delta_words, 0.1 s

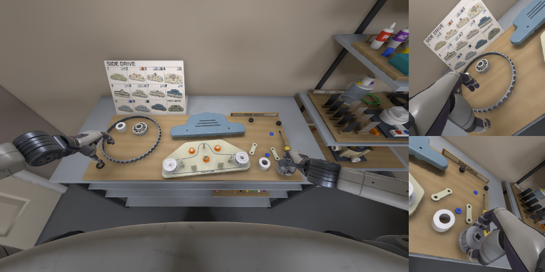R 355 607 270, 0 100 0, 26 0 97, 42, tips 15 18 124, 24 75 125, 6 75 125, -10 41 57, -21 40 52. L -400 526 301, 0 100 1, -10 1 -100, 72, tips 15 -4 124, 24 -90 126, 7 -90 126, -10 -40 66, -21 -39 59. Base. Head 0 54. Camera 676, 0 81 58, 100 0 0

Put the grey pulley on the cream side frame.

R left 29 up 34 away 12 ccw 3 close 15t502521496i499489498m500490497r500500500l500501499 L right 0 open 1t500500500i501500500m500500499r500500500l500500500 B500500500 E499500
